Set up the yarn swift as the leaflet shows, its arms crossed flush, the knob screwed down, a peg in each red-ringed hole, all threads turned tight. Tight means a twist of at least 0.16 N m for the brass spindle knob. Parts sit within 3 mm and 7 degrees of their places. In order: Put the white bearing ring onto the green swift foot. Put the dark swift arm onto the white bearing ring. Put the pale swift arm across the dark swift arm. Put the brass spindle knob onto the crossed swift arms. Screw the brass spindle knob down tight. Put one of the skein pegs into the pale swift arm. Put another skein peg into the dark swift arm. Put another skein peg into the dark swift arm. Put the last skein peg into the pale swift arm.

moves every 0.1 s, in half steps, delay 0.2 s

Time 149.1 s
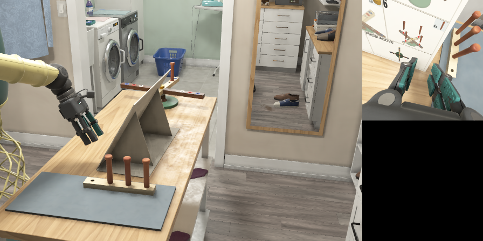C524 R423654551547588490478501402037e331560466

R533528417498512500500
R534528439498516500500
R527524463498518500500
R521516483498516500500
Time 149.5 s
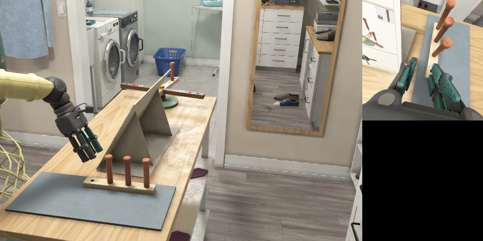C524 R427658532546588487472501404037e322566462

R514512492500510500500
R508510498500506500500
R506508498500504500500
hold
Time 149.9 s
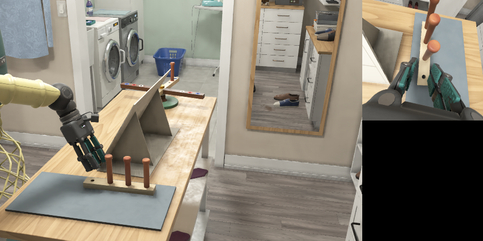C524 R431662526544588482461500408037e326565464

hold
hold
hold
hold
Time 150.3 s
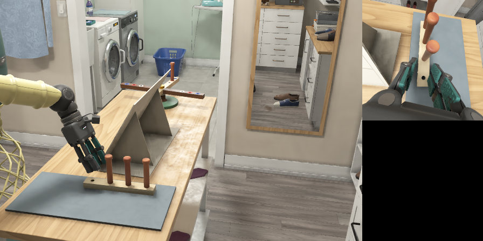C524 R432663526544588481460500408037e326565464

hold
R502500504
R502500506
hold
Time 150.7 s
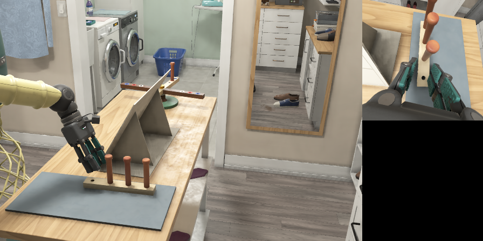C524 R432663526544588481460500408037e327565464

hold
hold
R516514495
R532524489
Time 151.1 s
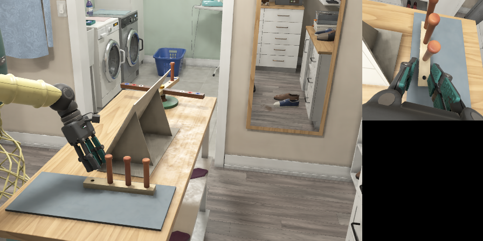C524 R432662526544588481460500408037e327565464

R542530485
R543532483
R536524485
R528518489e500510498
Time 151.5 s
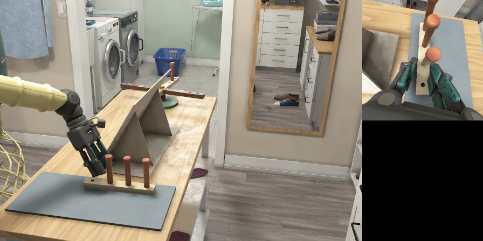C524 R438667523544588481460500408037e334563467

hold
R506506500
hold
R502502502498500500463
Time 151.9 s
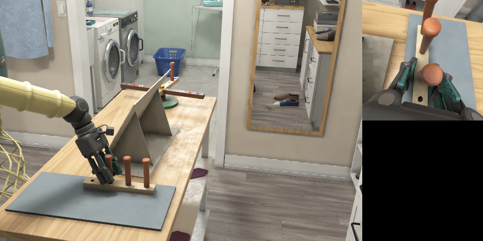C524 R443670521544588481460500408037e336563468

hold
hold
R502502502
hold
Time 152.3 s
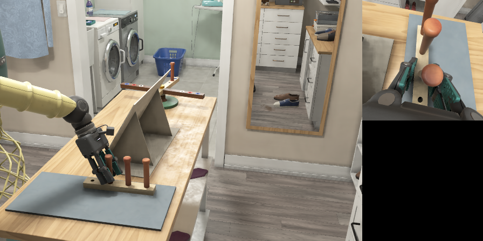C524 R443670521544588480460500408037e337563468

hold
hold
hold
hold
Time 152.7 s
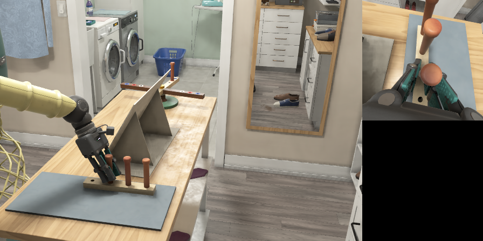C524 R443670521544588480460500408017e337563468

hold
hold
hold
R502504500
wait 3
R502478500
R500450504
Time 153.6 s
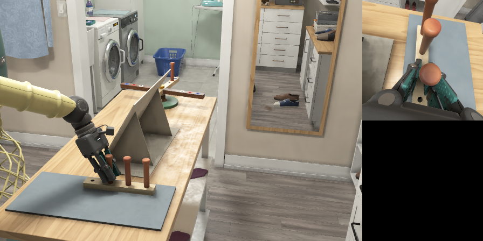C524 R443670521544587481460500408017e336563468

R489428520
R479420539500498500500
R470426559500492502500
R462436573500484502500
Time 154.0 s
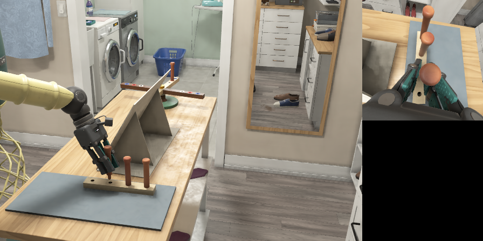C524 R441658523545587481461500408017e331560466

R457446583500482500500
R457454587500482500500
R463464591500484502500
R471474597500486502500
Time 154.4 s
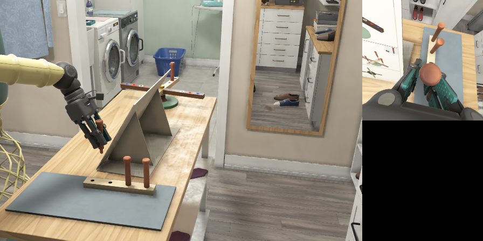C524 R432644539547587486471500404017e329557466

R479482605500486502500
R484488610500486502500e555462534
R488494610500482502500
R492496610500480500500
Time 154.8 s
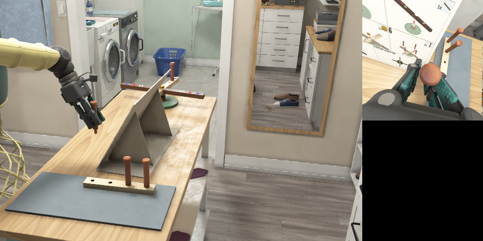C524 R426638557548587490480500402017e337549471

R495500610502480500500
R498504612502480500500
R503508610502480500500
R504510610502480500500
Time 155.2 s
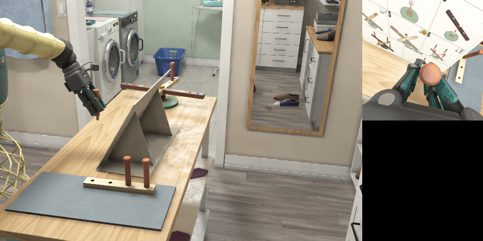C524 R424636584548588497495499400017e359537487

R505512608502482500500
R504512610500482500500e572490576
R506512612500482500500e569492580
R506512612502482500500
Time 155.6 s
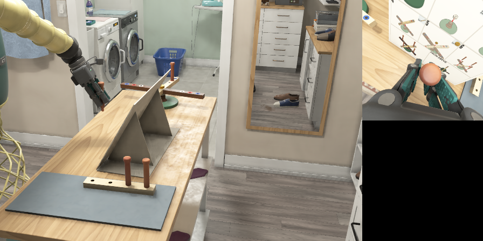C524 R425638608548588504509499400017e377532505

R506512610502482500500
R507512608502482500500
R506514610502480500500
R506514610502480500500
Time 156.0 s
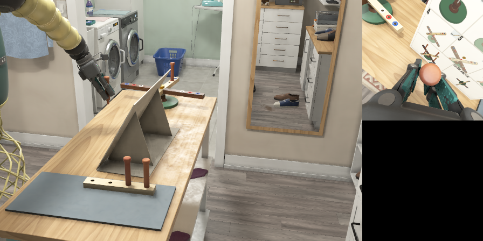C524 R426640631547588510522499402017e391531525

R506512610502482500500
R504512610500484500500
R504510610500486500500
R504512610502486500500
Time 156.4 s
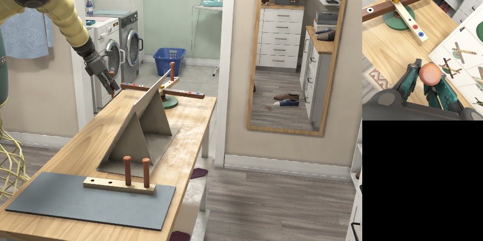C524 R427642655545588516535500406017e401531545

R504512610502486500500e527512587
R505510608502484500500e523514589
R505510608500484500500e519512589
R504510610500484500500
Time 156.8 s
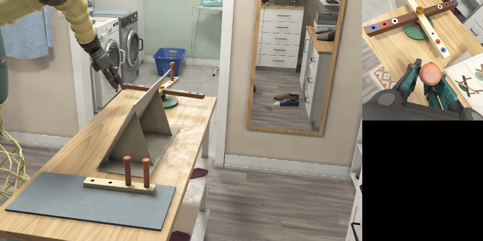C524 R428643676543588520543500410017e407533561

R505512608502484500500
R505510600502484500500
R509510586502484498500
R510512570502486498500
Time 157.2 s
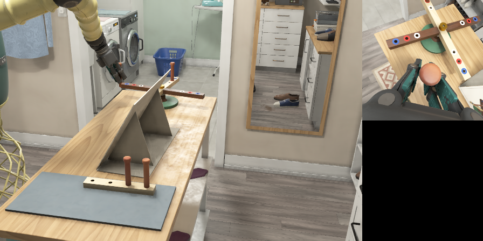C524 R429645699540588525553500415017e411537580

R510512552502486500500
R513512536502486500500
R511510522500488500500
R510508512500492500500
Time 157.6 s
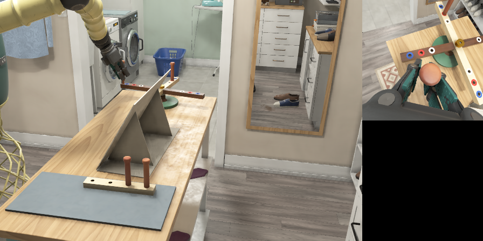C524 R430647715538588529562500422017e412541592

R506506506
R506506502500498500500
R504504500500498500500
hold
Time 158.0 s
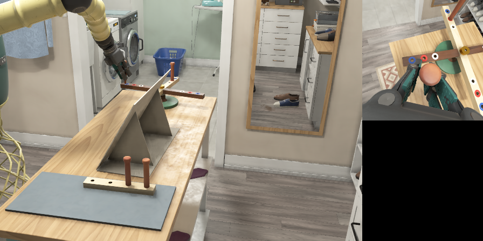C524 R432648719536588532567500426017e413543594

hold
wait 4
R504504500
R508504504
R516506511
